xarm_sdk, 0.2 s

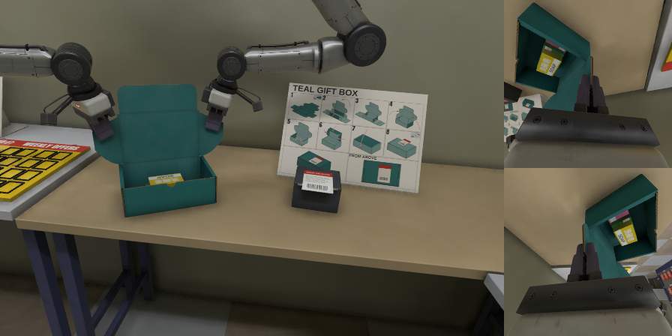R 109 -145 179, 9 26 -96, -98 17 -5, 2. L 38 123 179, 23 -17 -96, 75 66 6, 2. Base. Camera -771 -122 457, 90 -14 -42, -13 -99 5
right.set_servo_cartesian([108.7, -145.4, 178.9, -177.0, 15.6, -98.9])
right.set_gripper_position(21)
left.set_servo_cartesian([37.5, 123.4, 178.9, 176.2, 16.0, 130.4])
left.set_gripper_position(22)
base.move(0.0, 0.0, 0.0)

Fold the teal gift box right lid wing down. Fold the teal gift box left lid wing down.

right.set_servo_cartesian([93.0, -144.3, 175.7, -173.9, 18.3, -111.0])
right.set_gripper_position(0)
left.set_servo_cartesian([25.2, 115.4, 174.6, 173.4, 19.6, 142.0])
left.set_gripper_position(0)
base.move(-0.1, 0.1, 0.0)
